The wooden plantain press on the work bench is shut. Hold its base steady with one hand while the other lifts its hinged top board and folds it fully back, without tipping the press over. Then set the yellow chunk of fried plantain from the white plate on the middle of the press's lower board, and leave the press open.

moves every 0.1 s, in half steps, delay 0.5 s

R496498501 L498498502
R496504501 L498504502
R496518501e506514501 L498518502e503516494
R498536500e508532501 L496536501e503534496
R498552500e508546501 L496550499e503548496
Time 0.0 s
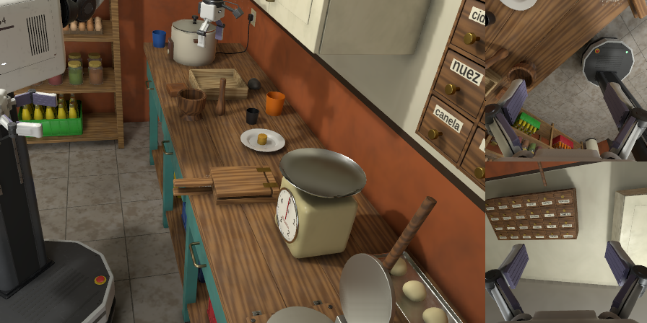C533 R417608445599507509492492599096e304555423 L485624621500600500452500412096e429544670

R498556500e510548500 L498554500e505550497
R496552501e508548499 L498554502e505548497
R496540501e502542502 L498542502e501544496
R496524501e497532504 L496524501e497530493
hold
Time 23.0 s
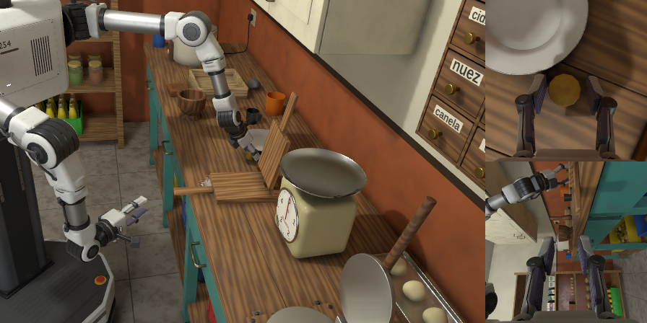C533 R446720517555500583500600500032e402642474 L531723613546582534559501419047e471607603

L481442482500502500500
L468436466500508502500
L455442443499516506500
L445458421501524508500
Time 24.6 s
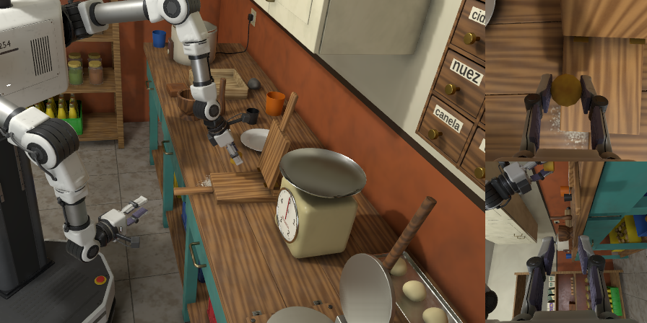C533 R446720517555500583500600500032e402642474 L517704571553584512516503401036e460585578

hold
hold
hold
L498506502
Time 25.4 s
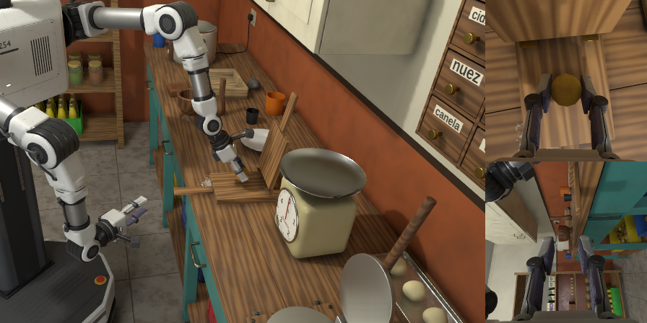C533 R446720517555500583500600500032e402642474 L521710560557582503506500400036e460594573

L496512501
L496506501
L496506501
hold
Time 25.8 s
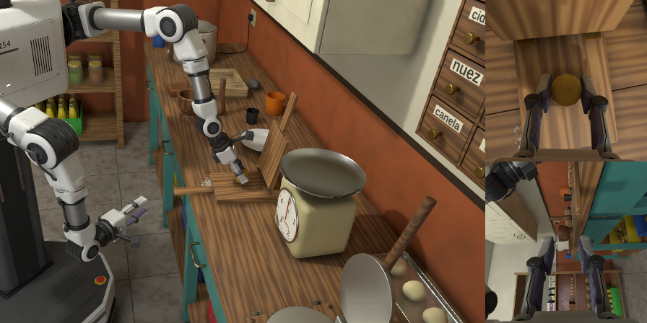C533 R446720517555500583500600500032e402642474 L522714560557582503506500400036e461597573

hold
hold
hold
L498498502500500500518
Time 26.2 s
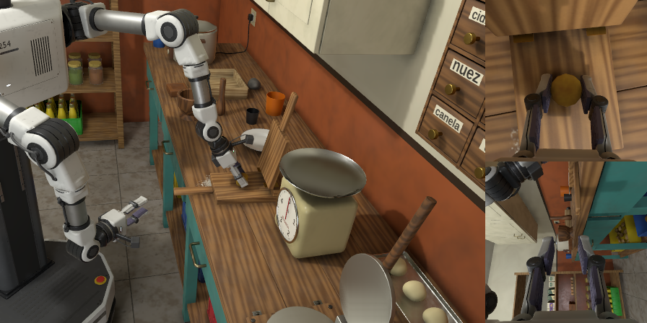C533 R446720517555500583500600500032e402642474 L522716560557582503506500400036e462599573

hold
hold
hold
L496496499
L490488500
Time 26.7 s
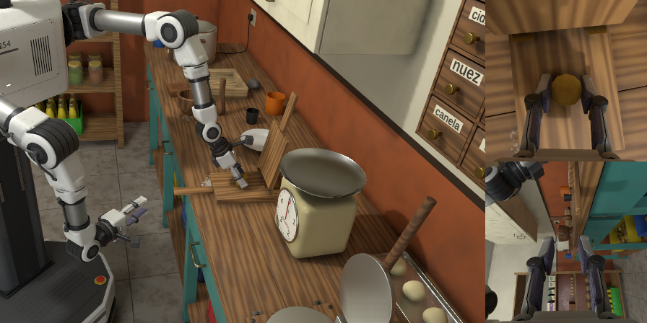C533 R446720517555500584500600500032e402642474 L522717560557582503506500400037e462600573

L482478499
L470462499
L458450498
L445436498
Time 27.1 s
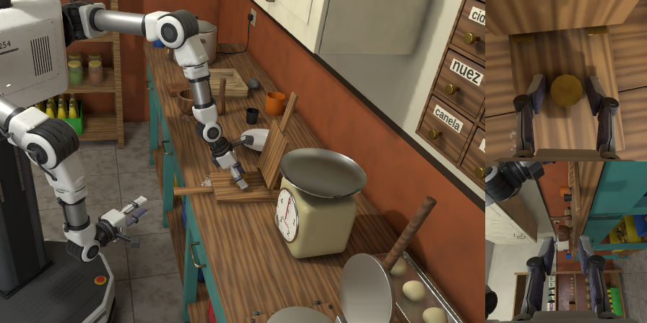C533 R446720517555500583500600500032e402642474 L522717560557582503506500400054e462600573

L435430498
L433432498
L438438497
L452452497
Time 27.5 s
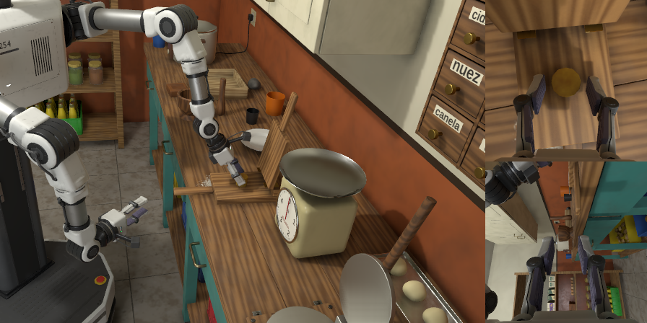C533 R446720517555500584500600500032e402642474 L517711560557582503506499400054e460593572

L466468498
L482484501
hold
hold
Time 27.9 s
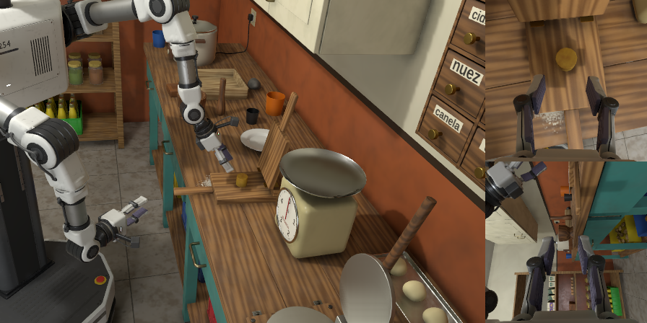C533 R446720517555500584500600500032e402642474 L506698559558582503506499400054e453579569

hold
hold
hold
hold
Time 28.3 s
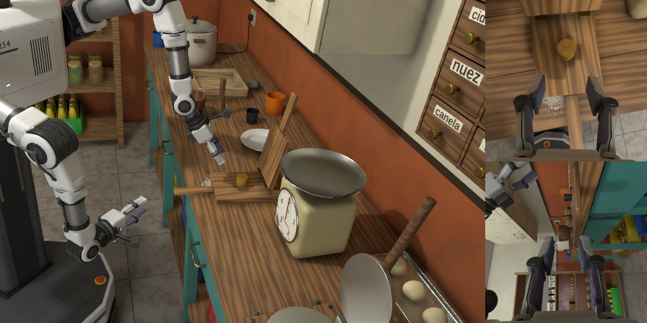C533 R446720517555500584500600500032e402642474 L502694559557582503506500400054e449574568

hold
hold
hold
hold
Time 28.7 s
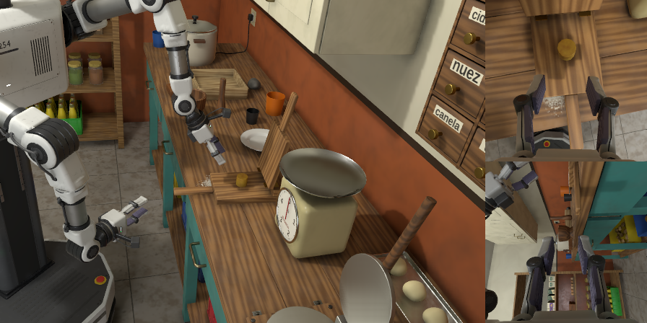C533 R446720517555500583500600500032e402642474 L502694559557582503506500400054e449574568

hold
hold
hold
hold
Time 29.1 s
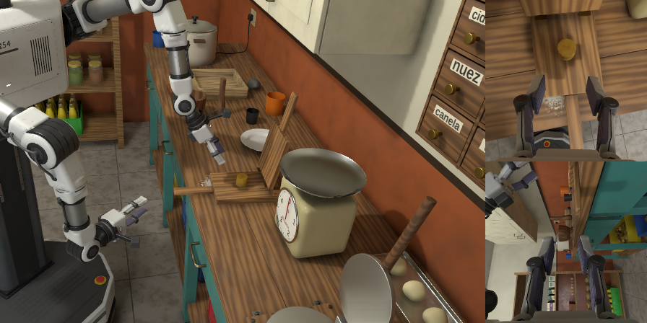C533 R446720517555500583500600500032e402642474 L502694559557582503506500400054e449574568

done
